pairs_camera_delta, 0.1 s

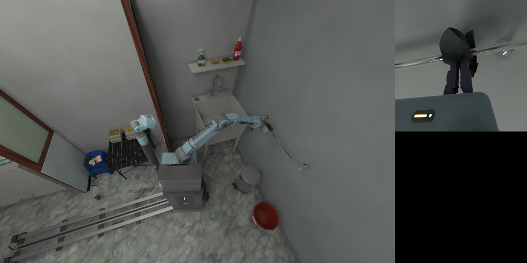R 621 -42 1368, 73 20 65, -30 -77 57, 5. Base. Camera 2057, 0 -60 -80

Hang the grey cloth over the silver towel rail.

position x=-4 y=+12 z=+12 rotation rx=+0.0 ry=+0.0 rz=+0.2 grip=-5
